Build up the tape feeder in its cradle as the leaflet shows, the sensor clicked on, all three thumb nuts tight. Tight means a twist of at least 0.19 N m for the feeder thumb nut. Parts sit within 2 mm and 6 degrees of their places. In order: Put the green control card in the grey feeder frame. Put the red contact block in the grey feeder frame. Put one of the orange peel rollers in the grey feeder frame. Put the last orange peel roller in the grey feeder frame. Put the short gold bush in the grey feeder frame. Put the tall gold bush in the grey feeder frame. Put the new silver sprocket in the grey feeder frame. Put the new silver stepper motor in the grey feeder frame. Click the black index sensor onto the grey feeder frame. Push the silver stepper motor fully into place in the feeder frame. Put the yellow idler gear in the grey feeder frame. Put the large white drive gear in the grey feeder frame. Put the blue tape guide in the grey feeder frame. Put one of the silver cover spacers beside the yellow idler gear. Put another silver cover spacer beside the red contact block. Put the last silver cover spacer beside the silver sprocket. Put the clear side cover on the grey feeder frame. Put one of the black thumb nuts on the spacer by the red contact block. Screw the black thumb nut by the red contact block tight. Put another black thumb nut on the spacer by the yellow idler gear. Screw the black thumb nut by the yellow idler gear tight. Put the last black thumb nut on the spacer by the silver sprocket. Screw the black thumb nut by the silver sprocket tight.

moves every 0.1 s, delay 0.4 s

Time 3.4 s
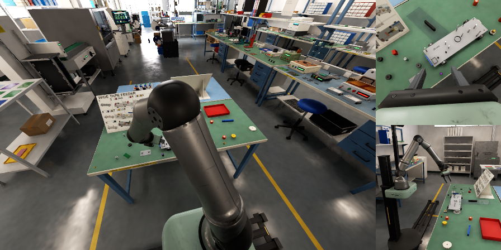C544 R455650370518582554595500468064e496536299

R449510497506505498500
R450511498505505498500
R451513498505505498500
R452517497505504498500
R455523497505504498500
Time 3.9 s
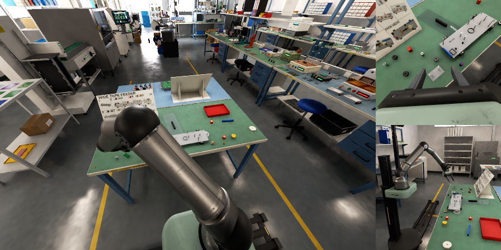C544 R426655369528575560591500459064e474551301

R466527498504503498500
R480528499503501499500e483542502
R491522501
R497515501
R499507500
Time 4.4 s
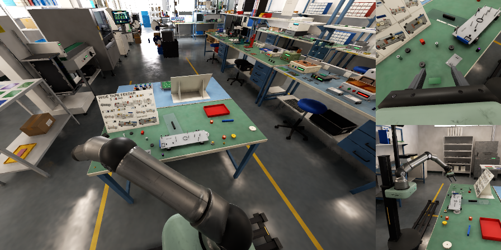C544 R400665367537569563587500450064e453578300

R500502500500500500500
hold
hold
hold
R499513502500500500496
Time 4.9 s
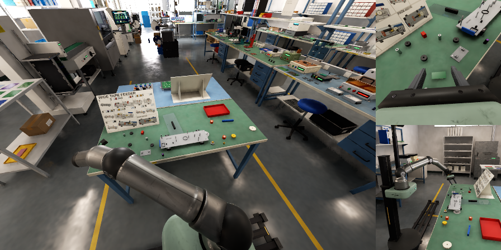C544 R396674367537567564586500449064e449592300

R499526503500501500500
R499530502
R500527500
R500520500
R500512500
hold
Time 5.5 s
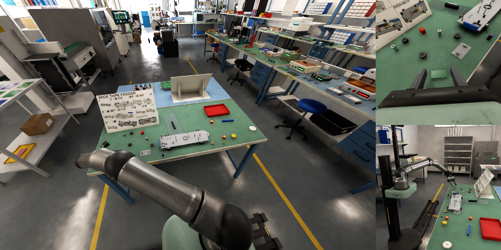C544 R396680368538567564586500449060e447597301

R500501500
R500500500500500500460
R500500500500500500460
R500500500500500500460
R500500500500500500490
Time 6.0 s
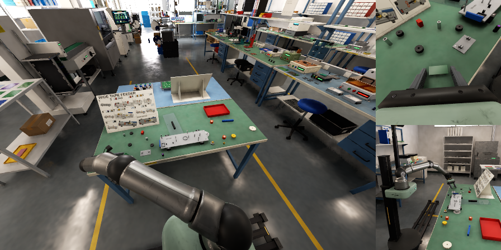C544 R396689368538567564586500449060e446604301

R500500500500500500490
R500500500500500500490
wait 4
R500487500
R502474501498499501500
R510470504493496504500
R519474508489494506500
R524483509486493507500
R524493509485493507500
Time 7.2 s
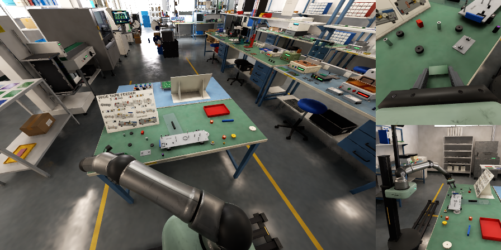C544 R396688368538567564586500449049e446602301

R524498509485492507500e535469528
R524500508485492506500
R525500509484492506500
R524501508484492505500
R525500508484493505500
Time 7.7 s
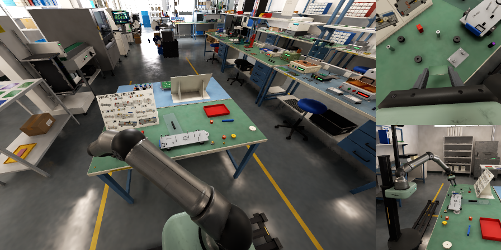C544 R406675372524582552591500459049e460576310

R525500508484493504500
R526500508484492504500
R526500508484492504500
R526500508483492503500
R526499508483492502500
